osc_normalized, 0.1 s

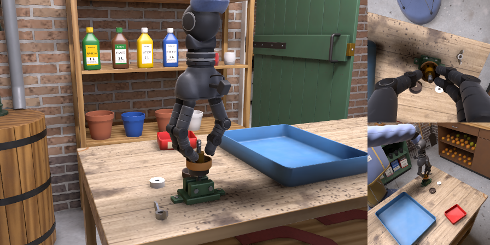R 678 -3 114, 0 0 -100, 23 97 0, 29, tips 0 -27 176, 15 26 178, -15 25 178. Camera 177 543 352, 69 -68 -24, -70 -71 0

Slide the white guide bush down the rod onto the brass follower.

[0.000, -0.002, 0.072, 0.000, 0.000, 0.000, 0.50, 0.000, 0.000, 0.000, 0.000, -0.007, 0.002, 0.000, 0.000, 0.000]
